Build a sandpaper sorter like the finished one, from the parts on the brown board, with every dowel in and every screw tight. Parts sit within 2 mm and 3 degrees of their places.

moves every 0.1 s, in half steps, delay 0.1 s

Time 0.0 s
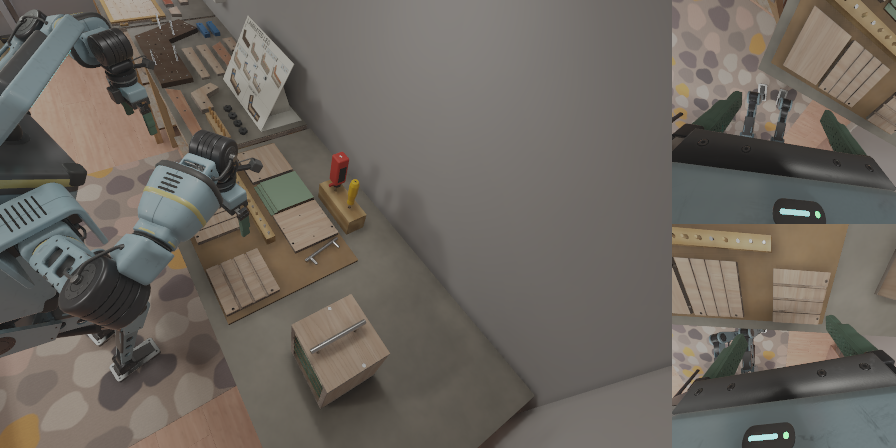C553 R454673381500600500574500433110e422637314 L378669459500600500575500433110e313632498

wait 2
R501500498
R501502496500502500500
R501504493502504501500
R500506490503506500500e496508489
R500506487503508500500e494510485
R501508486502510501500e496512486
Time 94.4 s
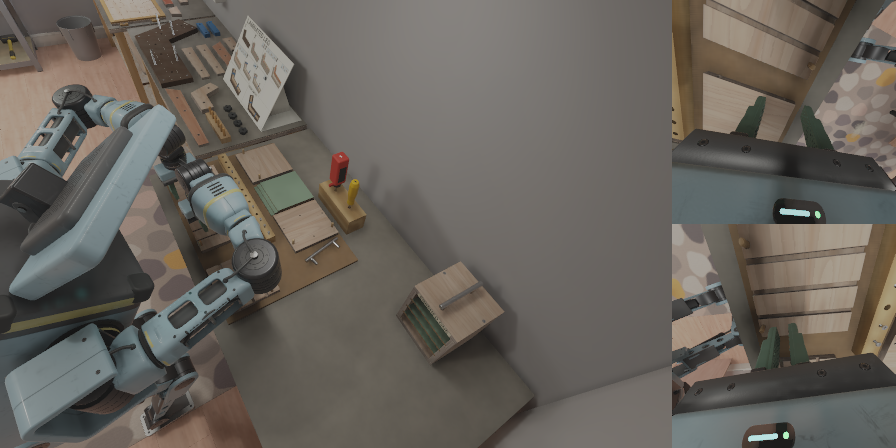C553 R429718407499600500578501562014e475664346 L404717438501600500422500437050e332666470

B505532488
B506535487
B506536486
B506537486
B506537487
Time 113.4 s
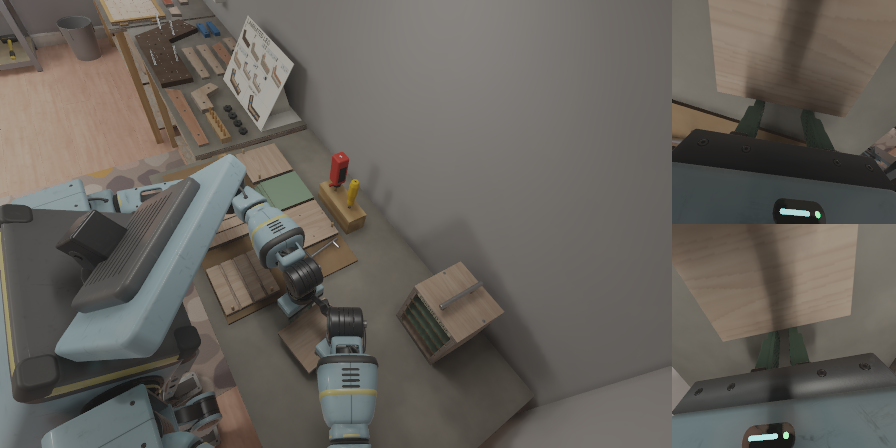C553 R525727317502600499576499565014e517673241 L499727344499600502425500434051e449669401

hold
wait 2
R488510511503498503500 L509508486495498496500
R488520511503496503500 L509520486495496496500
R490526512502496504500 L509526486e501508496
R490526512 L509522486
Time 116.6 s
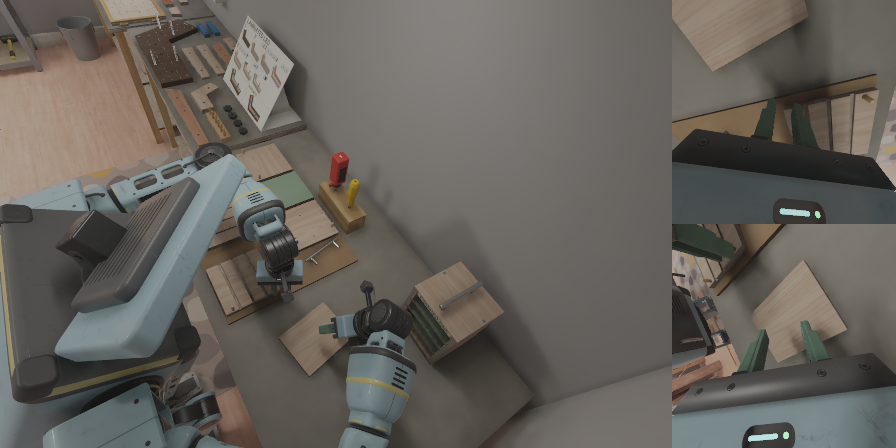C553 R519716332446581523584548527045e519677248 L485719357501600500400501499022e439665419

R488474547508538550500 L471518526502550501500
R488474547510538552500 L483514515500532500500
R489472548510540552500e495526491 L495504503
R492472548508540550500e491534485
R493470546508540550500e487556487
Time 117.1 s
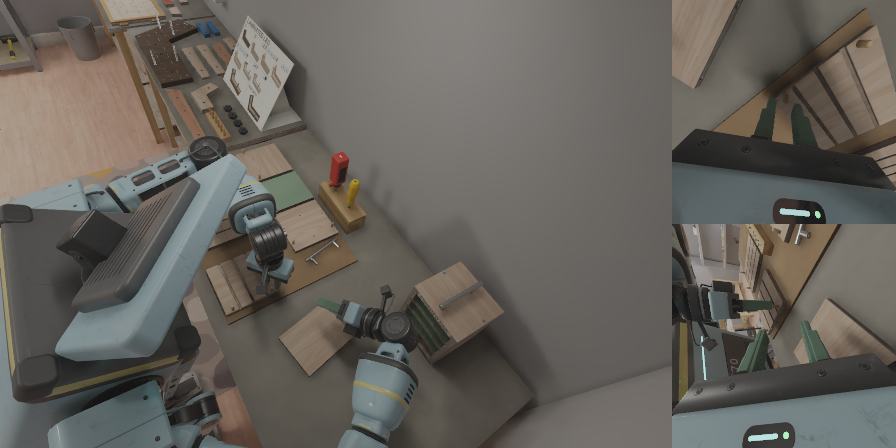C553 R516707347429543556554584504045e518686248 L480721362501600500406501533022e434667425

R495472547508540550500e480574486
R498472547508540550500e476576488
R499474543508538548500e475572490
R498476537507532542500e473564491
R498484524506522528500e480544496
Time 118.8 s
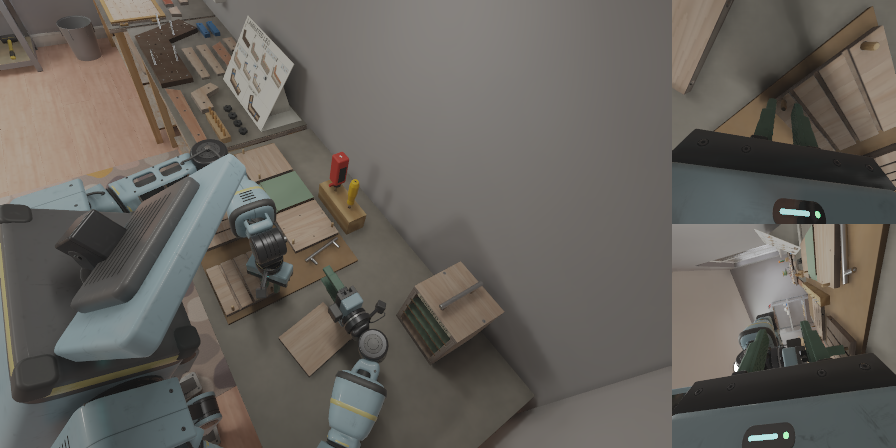C553 R515698361449500586500600500045e510708245 L479727362500600500406500534022e434670425

L500512497
hold
hold
L499500502500500500478
hold
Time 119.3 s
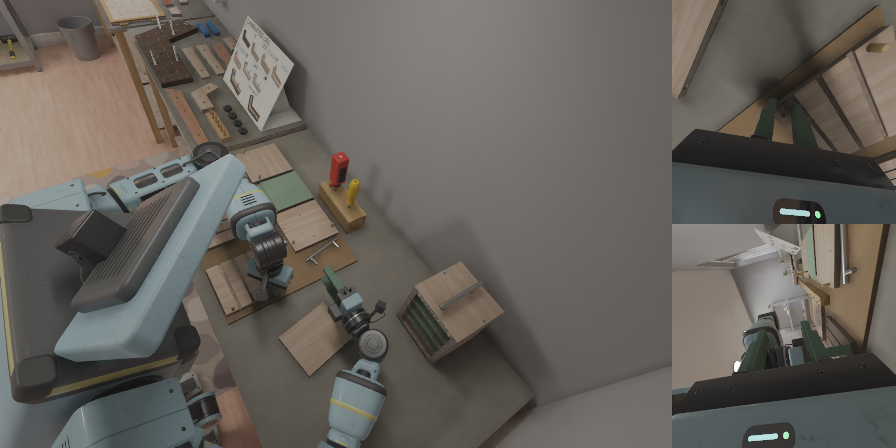C553 R515698361449500586501600500045e510708245 L479729361500600500406500534016e435671425

hold
hold
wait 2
L502470501500492500500
L502442501500482500500
L500440503500468500500e496462502
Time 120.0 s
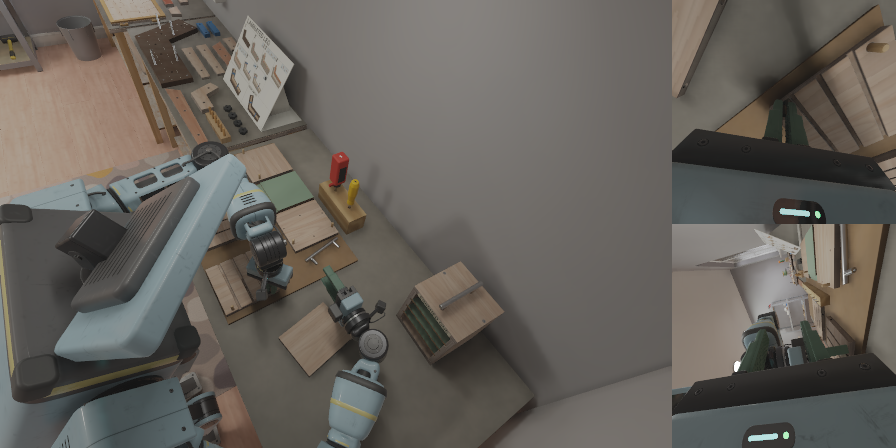C553 R515698361449500586500600500045e510708245 L479727362500600500405500531006e434670425

L498454506500456503500e495468503
L497462510500450503500e492474504
Re498496499 L497464513500450503500e491476505
L496468517502450501500
L496474520500450503500
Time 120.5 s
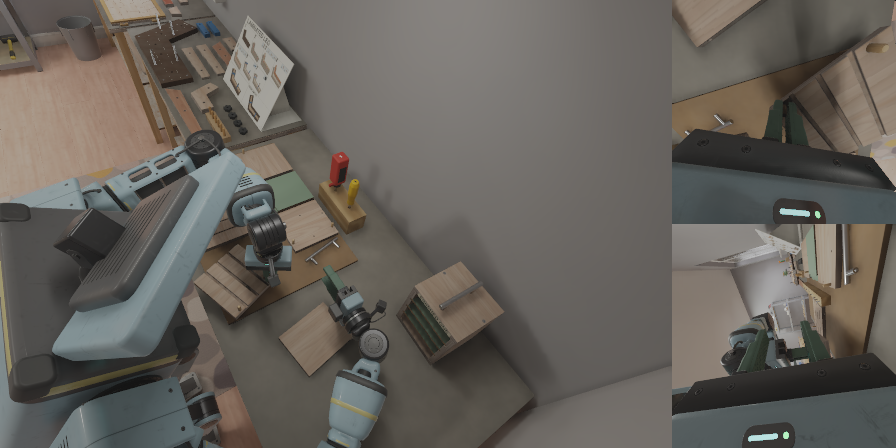C553 R516698361449500586501600500045e510708245 L479714364501600499400500492006e432661426

L498466522499450502500
L495470522500450503500
L494472523500450503500
L494472523500450503500e479474514
L494472523499450502500
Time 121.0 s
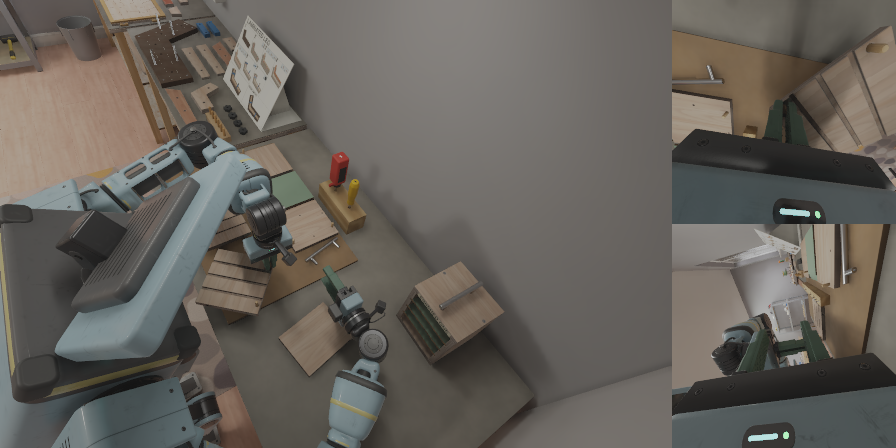C553 R515698361449500586501600500045e511708245 L477706370499600500415499447006e429657430

L492472522499452502500
L490474522499452502500
L487474523499450502500
L482476522499450502500
L478480521500450503500
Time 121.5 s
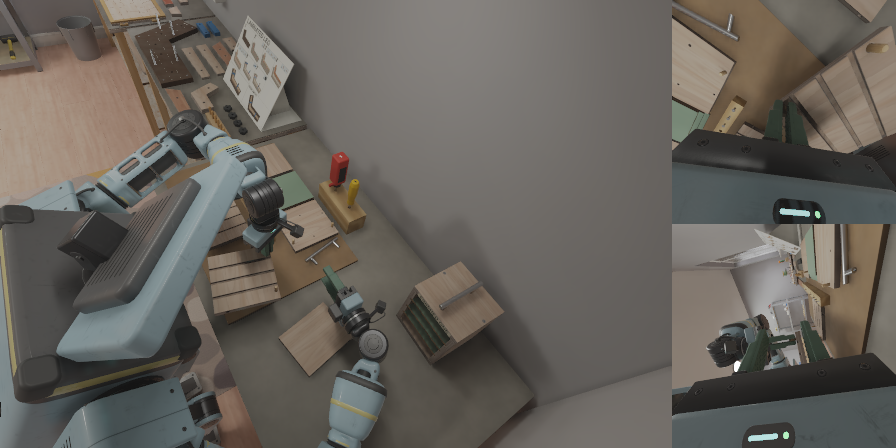C553 R515698361449500586501600500045e511709245 L475699376499600499449499414006e423652433

L475484521500450503500e472482516
L472488519499450502500e468482518
L471492517500450500500
L469496516499450502500
L469496516497450500500
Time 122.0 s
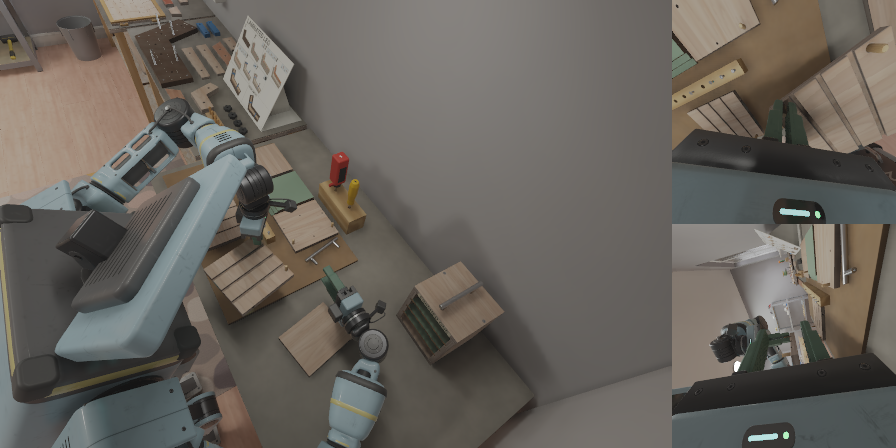C553 R515698361449500586500600500045e511708245 L468696382499600500494500400006e415648437

L469498519497450500500
L477498525499450502500
L489498530499450502500e470490512
L503498531500450500500
L516498528498450499500
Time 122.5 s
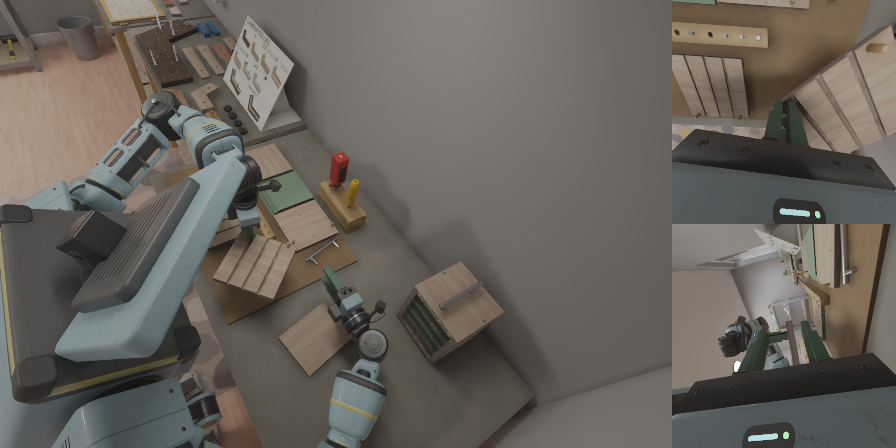C553 R515698361449500586500600500045e511708245 L462696388498600499541500409006e407646442

L523500526498450499500
R497500503 L525500526500450500500
R488500518e497512516 L527498524500452500500
R478500534e496520530 L528496523498452499500
R474500541 L526498521500454497500
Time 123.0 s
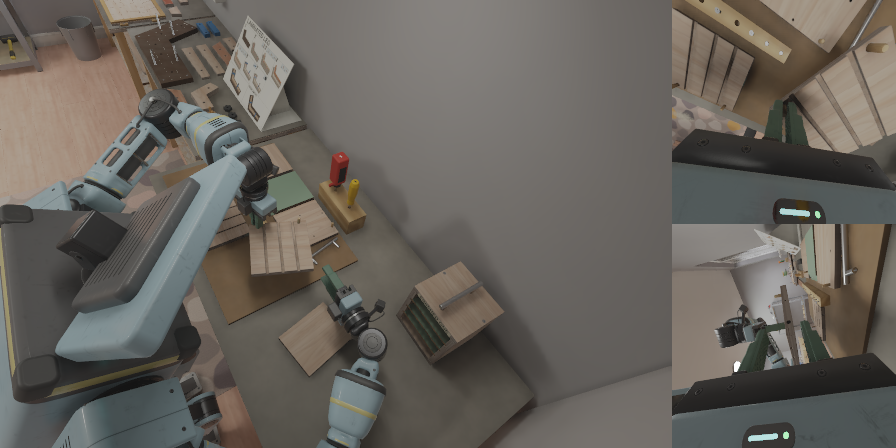C553 R514698364449500586501600500045e510711249 L468695396499600498581500442006e406645442

R477500538 L523500519501458498500
R485500524 L516498513500472500500
R494500511 L508498506498488499500
R497500503 L502498501500496497500
L500498500
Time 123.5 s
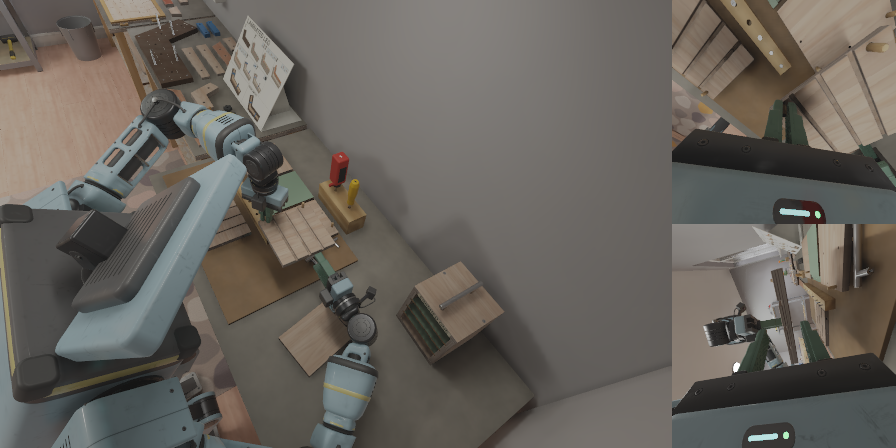C553 R510698371449500586500600500045e510712253 L473696399499600498594501465006e407645441

hold
hold
hold
Re503492497
Re511478493
R500498500e515468491
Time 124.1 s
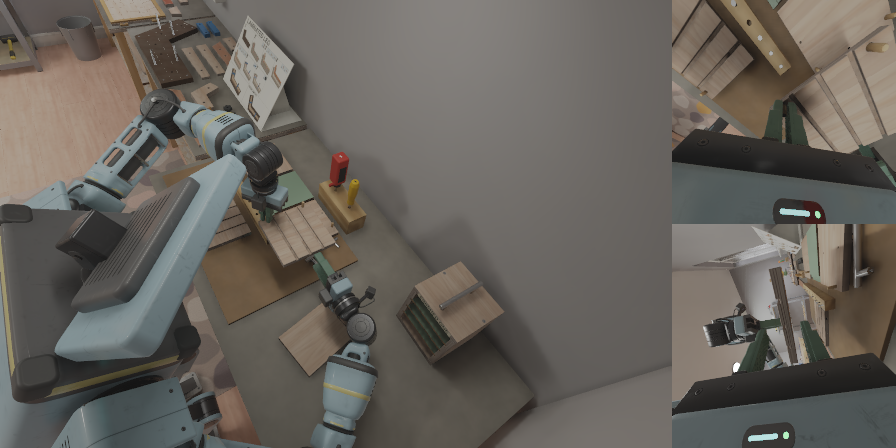C553 R509698371449500586500600500045e511711253 L473695400499600499594500466006e407645441

Re515466491
Re513466493
Re511470493
hold
hold
